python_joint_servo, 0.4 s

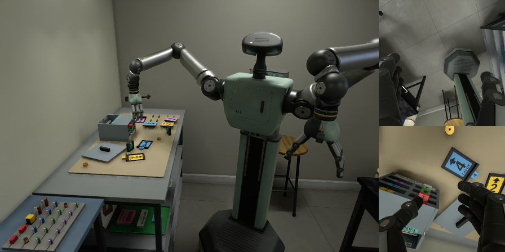R joints 29 127 -50 101 -69 29 24, 241 -669 182, -1 2 -100, 53 85 2, 58, tips 0 -41 145, 23 34 146, 0 35 147, -23 35 147. L joints -24 142 34 100 -79 45 -139, 495 342 330, 0 0 -100, 0 -100 0, 126, tips 0 76 145, 23 -74 147, 0 -74 147, -23 -74 147. Torso joints 690. Base. Camera 1260 381 718, -77 -50 -39, -55 83 2
right.servo_j([0.500, 2.208, -0.866, 1.764, -1.209, 0.511, 0.425])
right.gripper.move(0.058)
right.move_thumb(0.000, -0.041, 0.145)
right.move_index(0.023, 0.034, 0.146)
right.move_middle(0.000, 0.035, 0.147)
right.move_ring(-0.023, 0.035, 0.147)
left.servo_j([-0.419, 2.479, 0.600, 1.738, -1.375, 0.785, -2.424])
left.gripper.move(0.126)
left.move_thumb(0.000, 0.076, 0.145)
left.move_index(0.023, -0.074, 0.147)
left.move_middle(0.000, -0.074, 0.147)
left.move_ring(-0.023, -0.074, 0.147)
torso.move(0.690)
base.move(0.000, 0.000, 0.000)

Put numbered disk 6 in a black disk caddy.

right.servo_j([0.240, 2.068, -0.603, 1.729, -1.174, 0.478, 0.110])
right.gripper.move(0.034)
right.move_thumb(0.000, -0.027, 0.145)
right.move_index(0.023, 0.025, 0.146)
right.move_middle(0.000, 0.025, 0.147)
right.move_ring(-0.023, 0.025, 0.147)
left.servo_j([-0.417, 2.477, 0.600, 1.740, -1.376, 0.785, -2.424])
